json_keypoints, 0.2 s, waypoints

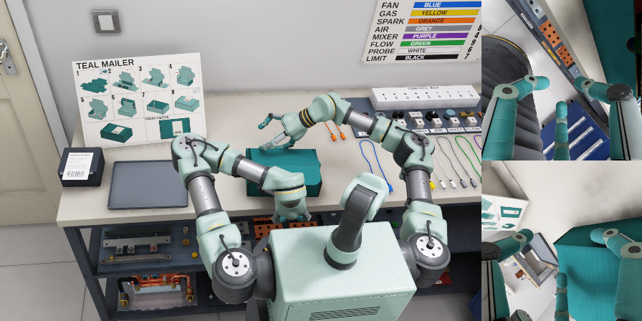R 610 41 923, 16 69 -70, -86 -26 -44, 89, tips 0 -52 147, 45 26 147, -45 26 147. L 346 7 871, 32 -19 -93, 94 -6 33, 40, tips 0 28 147, 24 -14 146, -24 -14 147. Base. Camera -453 302 1977, 68 -11 -73, -12 -99 4
{"right": {"points": [591.5, -42.4, 1007.5, 656.8, 54.6, 946.9, 563.5, 26.7, 898.9], "thumb": [0.0, -52.0, 146.6], "index": [45.4, 26.3, 146.6], "middle": [-45.4, 26.3, 146.6]}, "left": {"points": [308.1, 30.1, 982.3, 374.4, 5.1, 880.9, 317.8, 8.8, 860.9], "thumb": [0.0, 28.1, 146.5], "index": [24.4, -14.1, 146.1], "middle": [-24.0, -14.4, 146.6]}, "base": [0.0, 0.0, 0.000]}

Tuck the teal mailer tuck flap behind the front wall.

{"right": {"points": [591.9, -41.8, 1009.2, 656.3, 55.3, 947.9, 562.5, 27.5, 901.1], "thumb": [0.0, -51.9, 146.4], "index": [44.8, 26.0, 146.6], "middle": [-45.6, 26.2, 146.5]}, "left": {"points": [320.6, 28.8, 1006.5, 383.0, 4.2, 902.5, 325.5, 8.1, 884.6], "thumb": [0.0, 28.4, 146.2], "index": [24.5, -14.1, 146.1], "middle": [-23.8, -14.4, 146.6]}, "base": [-0.1, 0.0, 0.000]}
